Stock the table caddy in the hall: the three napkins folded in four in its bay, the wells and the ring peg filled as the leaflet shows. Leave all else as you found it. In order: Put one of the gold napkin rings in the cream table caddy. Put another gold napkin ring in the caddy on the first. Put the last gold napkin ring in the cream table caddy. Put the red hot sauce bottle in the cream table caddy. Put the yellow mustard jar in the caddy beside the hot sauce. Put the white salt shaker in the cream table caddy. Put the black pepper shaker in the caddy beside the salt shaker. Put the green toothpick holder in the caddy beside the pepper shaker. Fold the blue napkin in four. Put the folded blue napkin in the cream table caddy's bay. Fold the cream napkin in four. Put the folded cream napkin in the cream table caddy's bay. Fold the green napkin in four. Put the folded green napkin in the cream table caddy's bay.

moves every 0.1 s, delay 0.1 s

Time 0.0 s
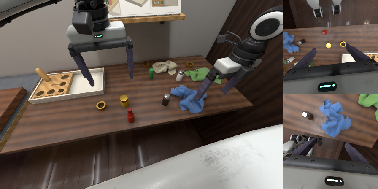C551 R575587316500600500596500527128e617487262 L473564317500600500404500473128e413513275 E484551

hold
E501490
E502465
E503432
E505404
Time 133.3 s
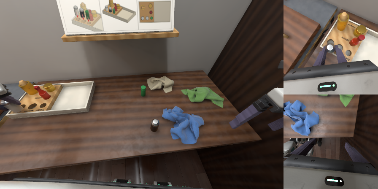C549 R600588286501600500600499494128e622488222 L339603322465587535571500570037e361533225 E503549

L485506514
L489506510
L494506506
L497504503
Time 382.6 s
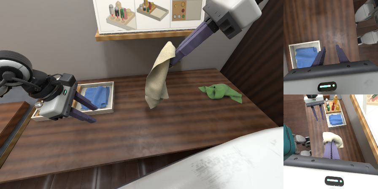C549 R522541318444582511520501598002e621520284 L451594302531594513514509401045e378551242 E481549

L517505500504502485503
L517504499504502485500
L517503499504502485500
L517503499504502485500
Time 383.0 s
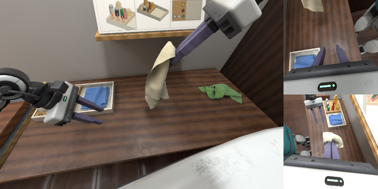C549 R522541318444582511520501598002e621520284 L458596302551584517513512402048e376557234 E481549

L516504499504502485500
L516503499504502485500
L516503499504502485500
L514503499504502486500
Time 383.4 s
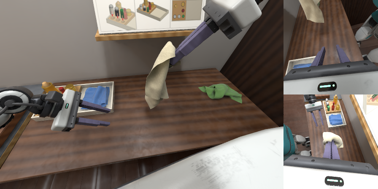C549 R522541318444582511520501598002e621520284 L465598301569569520513515402048e376564227 E481549

L512502499504501488500
L509501499503501491500
L506501499501501494500
L504501500
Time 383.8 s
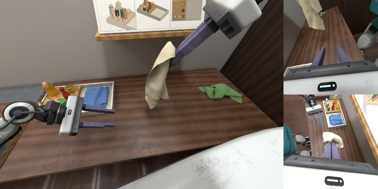C549 R522541318444582511520500598002e621520284 L471599301581555521514518403048e377570222 E481549

hold
L500500499
hold
hold
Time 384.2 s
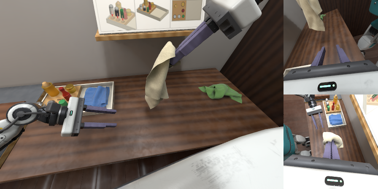C549 R522541318444582511520500598002e621520284 L472599301582553521514517403048e378570222 E481549

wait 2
R500499500500501501500 L501500500500499499500
R500499500499502501500 L502500500500498499500
R500499500498505501500 L504499501500497499500
R500499500498507501500 L506498501500496498500
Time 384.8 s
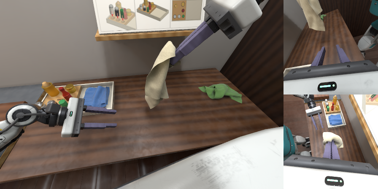C549 R522541318444582512523502597002e622520284 L472599301582552523516517403048e378571221 E481549

R500499500497508501500 L507498501499496497500
R500499500497508501500 L507499501499495497500
R499498500497508501500 L508499501499494498500
R500498500496509502500 L508499501499494498497
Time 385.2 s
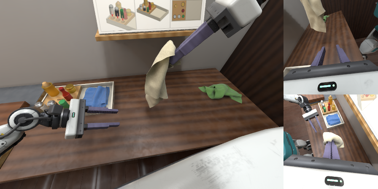C549 R522541318444581515533506594002e622520283 L475598301583549527523515404048e378572220 E481549

R500499500496509502500 L508498501499495497500
R500499500497509501500 L507499501499495497500
R500498500497509501500e500496498 L507499501499495498500
R500498500496508501500 L507498501499495498500
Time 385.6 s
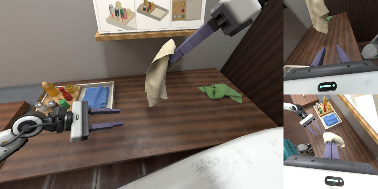C549 R522540318444581518546512588002e622520283 L478598302582547533531513406046e378572219 E481549

R500498500496508502500 L508498501499495497500
R500499500497509502500 L507499501499494497500
R500499500497509501500 L507499501500494498500
R500498499496509501500 L507498501500495498497
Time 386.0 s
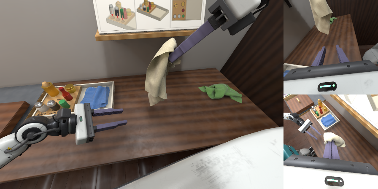C549 R522539318445581521557517580002e622519282 L481597302581544540539510409045e378573218 E481549

R500498500496509502500 L507498501499495497500
R500499500497509502500 L507499501499495497500e502502500
R500499500497509501500 L507499501499495498500
R500499500497508501500 L507498501499495498500
